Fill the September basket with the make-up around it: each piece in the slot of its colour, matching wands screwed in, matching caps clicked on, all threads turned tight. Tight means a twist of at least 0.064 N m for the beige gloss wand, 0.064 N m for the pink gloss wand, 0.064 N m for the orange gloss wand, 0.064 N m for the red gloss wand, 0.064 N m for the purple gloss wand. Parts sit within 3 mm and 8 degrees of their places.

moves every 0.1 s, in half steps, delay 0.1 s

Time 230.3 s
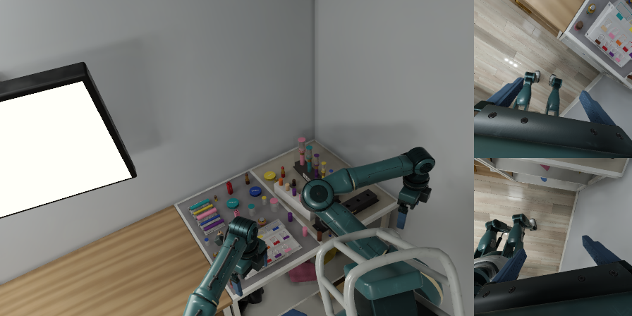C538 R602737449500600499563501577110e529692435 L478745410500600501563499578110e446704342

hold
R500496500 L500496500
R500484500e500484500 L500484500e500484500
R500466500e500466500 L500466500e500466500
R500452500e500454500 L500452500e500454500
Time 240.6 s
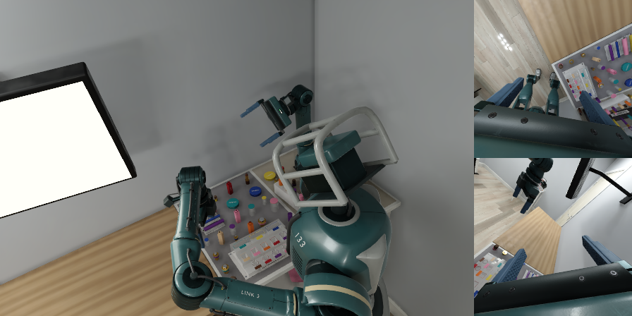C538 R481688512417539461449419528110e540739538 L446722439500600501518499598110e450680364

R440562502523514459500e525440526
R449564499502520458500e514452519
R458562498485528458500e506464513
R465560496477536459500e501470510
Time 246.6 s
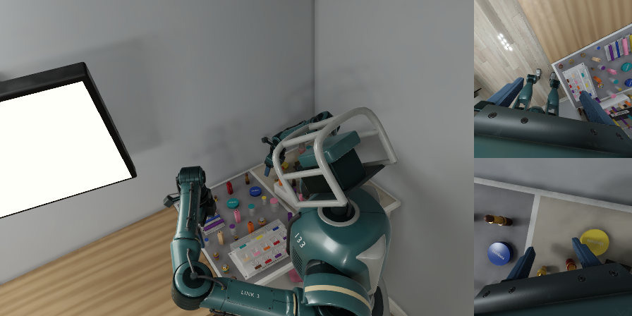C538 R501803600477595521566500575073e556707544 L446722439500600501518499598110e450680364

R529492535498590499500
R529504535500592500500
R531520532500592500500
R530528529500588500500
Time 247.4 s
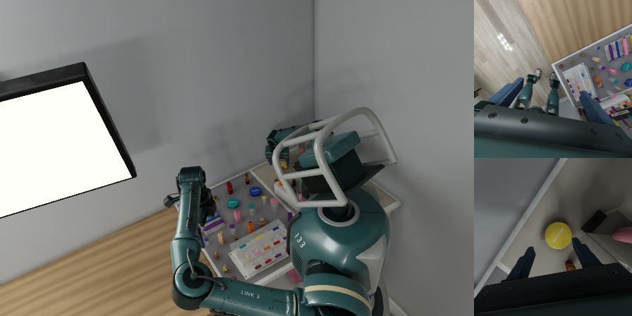C538 R512808612508595530597500475073e548719544 L446722439500600501518499598110e450680364

hold
R500502500500500500500
hold
hold
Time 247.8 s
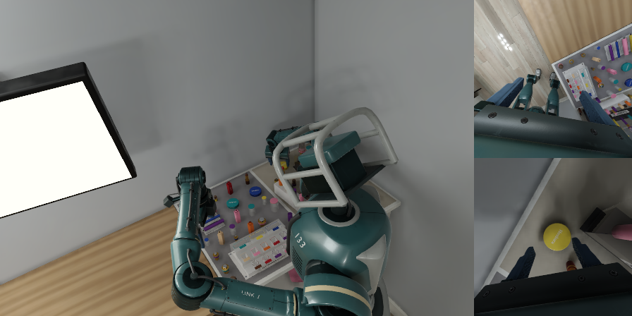C538 R512808612508595530596500473073e548719544 L446722439500600501518499598110e450680364

hold
R512506505
R521512508500500500495
R519518507
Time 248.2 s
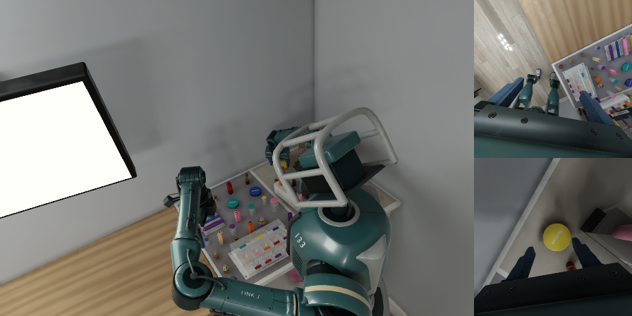C538 R514809613509595530596500473073e548720544 L446722439500600501518499598110e450680364

R507520502
R500518500500500500495
R498514501
R500510500500500500495
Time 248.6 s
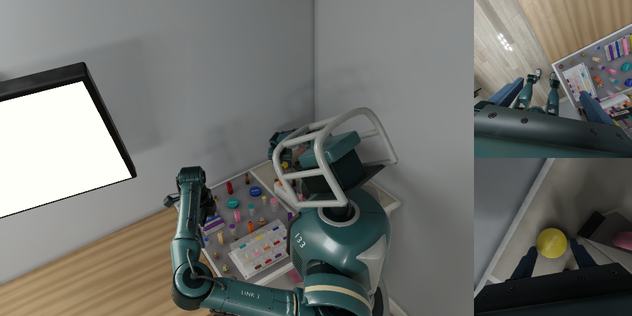C538 R515812613508595529596500473063e547722544 L446722439500600501518499598110e450680364

hold
R500500500500500500495
hold
R500492500500500500495
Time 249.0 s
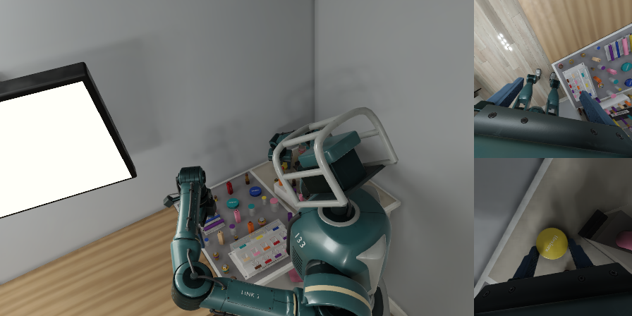C538 R515814613508595529596500473057e546723543 L446722439500600501518499598110e450680364

R500462500
R501426502501500502504
R500408500
R499408498500500500500
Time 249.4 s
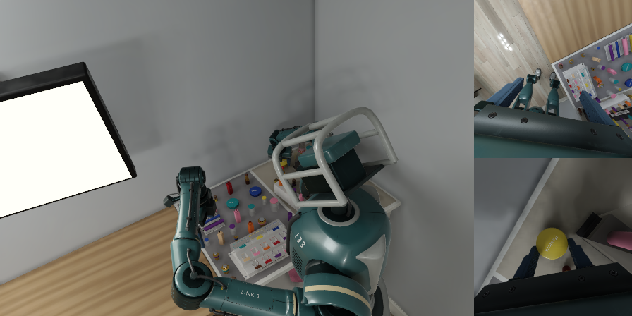C538 R515803614508595530596500473057e552713545 L446722439500600501518499598110e450680364

R500408500
R501414502
R500446500
hold
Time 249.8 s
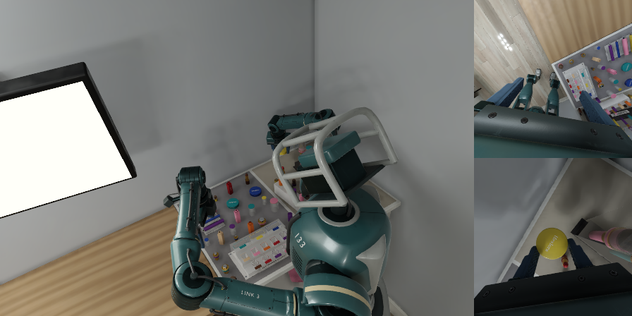C538 R515785613508595530596500473057e557704544 L446722439500600501518499598110e450680364

hold
hold
R500500500
hold
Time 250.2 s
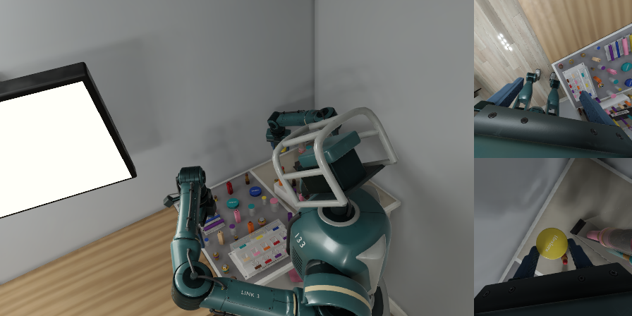C538 R515784613508595530596500473057e557705544 L446722439500600501518499598110e450680364

B500502500
B501506500
B502512500
B503519500
B504525500
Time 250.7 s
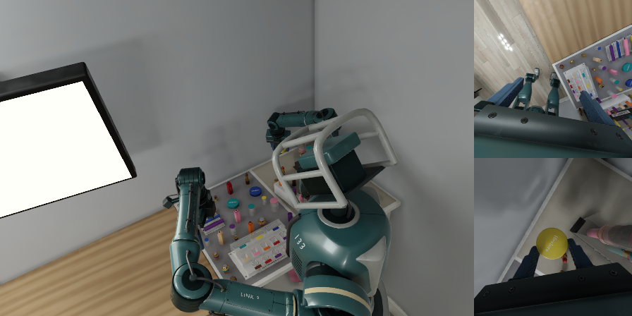C538 R514784610508595530596500473057e555705540 L445722436500600501518499598110e448680360

B505529500
B505533501
B506535501
B506535500
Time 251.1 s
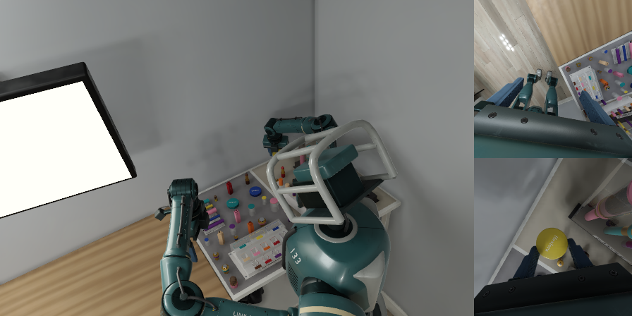C538 R510784600508595530596500473057e552705531 L441722426500600501518499598110e445680350

B506534500
B505533500
B505530501
B504526500
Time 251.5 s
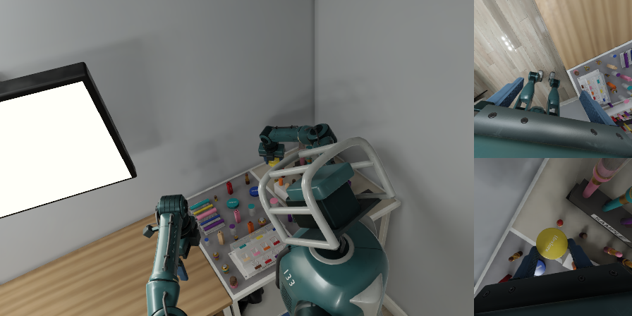C538 R504784584508595530596500473057e545705514 L435722410500600501518499598110e439680333

B503521500
B502515500
B502508500
hold
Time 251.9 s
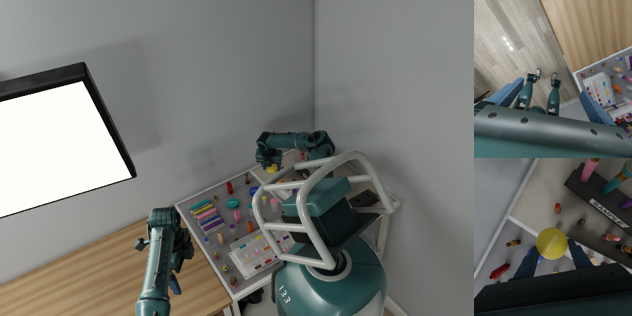C538 R501784576508595530596500474057e543705507 L432722402500600501518499598110e436680327

hold
hold
hold
hold
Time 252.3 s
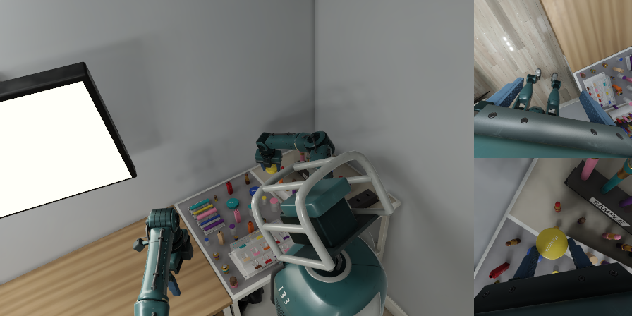C538 R501784576508595530596500473057e543705507 L432722402500600501518499598110e436680327

hold
hold
R495502483492480502500
R489502464484456503500
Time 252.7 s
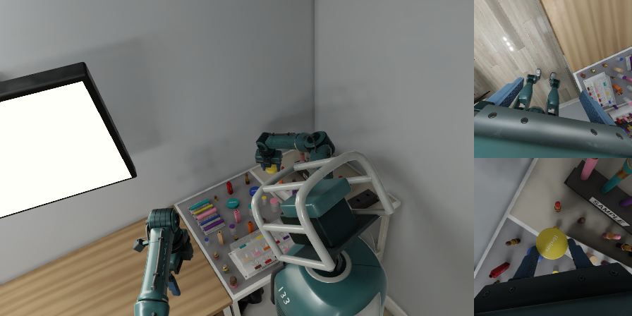C538 R501785575506596528598500479057e543704507 L432722402500600501518499598110e436680327

R487504445473434500500
R486504433468418497500
R484506427464410492500
R488504426467410487500
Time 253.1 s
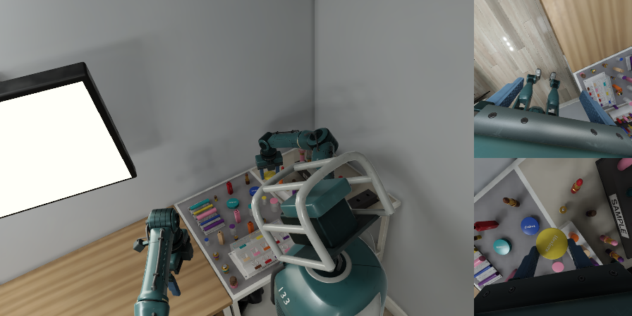C538 R498786562498600507594499533057e545701507 L432722402500600501518499598110e436680327

R490504426468408483500
R492504427472408477500
R495504430477408472500
R497504434482408468500
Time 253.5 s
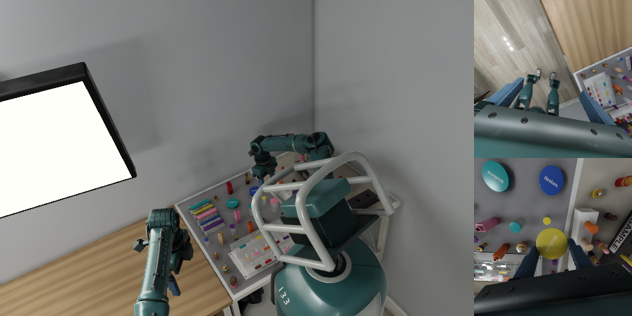C538 R496786546517598490553500585057e541706507 L432722402500600501518499598110e436680327

R498504438488408466500
R496502440493410464500
R496500445502410464500
R494500447506410465500
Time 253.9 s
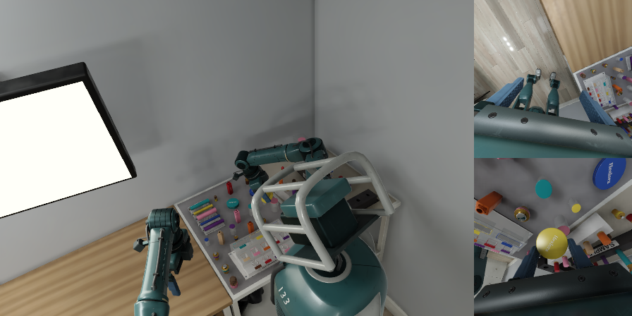C538 R495787534544589506488499599057e537712508 L432722402500600501518499598110e436680327

R492502448512410465500
R489502451517410468500
R483500451522410470500
R479498452526412475500
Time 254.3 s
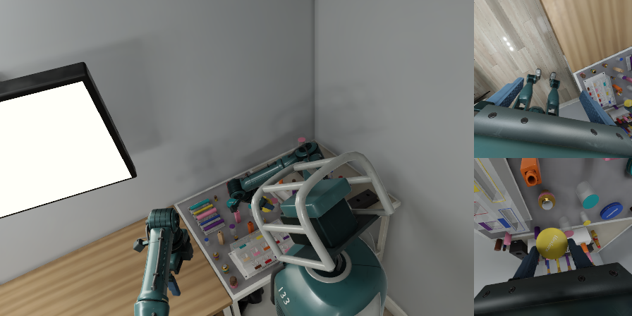C538 R493787525549576542435500576057e535715508 L432722402500600501518499598110e436680327

R477498451532410482500
R474498449534410488500
R469498445535410491500
R466498443537410497500
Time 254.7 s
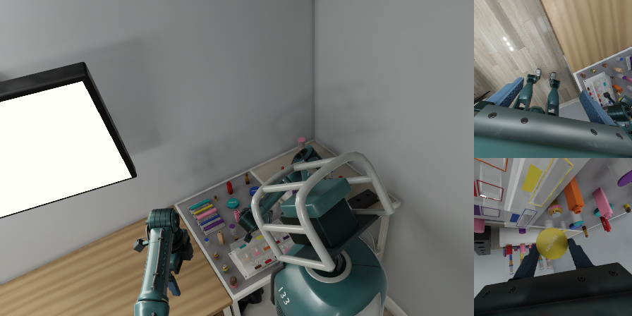C538 R486786512510554584401500512057e534722507 L432722402500600501518499598110e436680327

R464500442537412505500e505518496
R465502442535416510500
R473512454524440509500
R487522472512466505500
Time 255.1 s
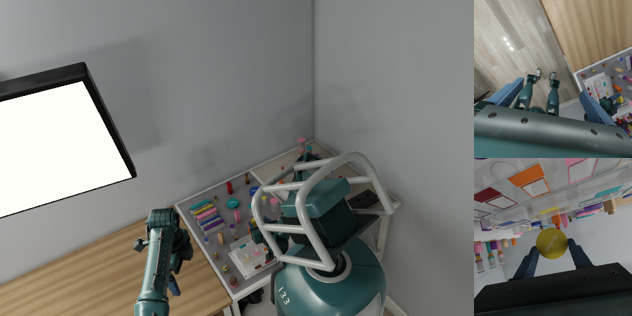C538 R480787500459533585410500456057e535726505 L432722402500600501518499598110e436680327

R493516490505484503500
hold
hold
hold
hold
